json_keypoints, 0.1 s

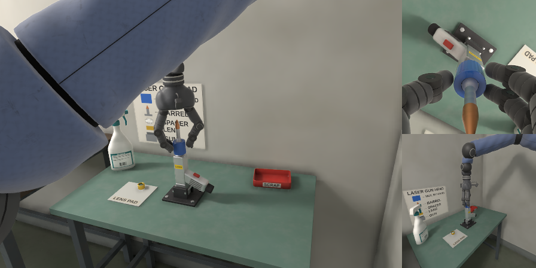R 647 -469 192, 1 0 -100, -6 100 0, 38, tips 0 -31 177, 15 29 178, -15 30 178. Base. Camera -152 -473 525, 93 -7 -36, -10 -99 -6
{"arm": {"points": [645.6, -469.4, 311.9, 648.7, -498.3, 192.0, 645.4, -440.4, 191.9], "thumb": [0.0, -31.1, 176.5], "index": [15.2, 29.3, 178.1], "middle": [-15.2, 29.6, 178.1]}, "base": [0.0, 0.0, 0.000]}

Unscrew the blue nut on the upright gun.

{"arm": {"points": [645.8, -470.8, 311.3, 636.7, -497.5, 191.1, 656.2, -443.3, 191.4], "thumb": [0.0, -30.7, 176.5], "index": [15.2, 29.4, 178.0], "middle": [-15.2, 29.3, 178.1]}}
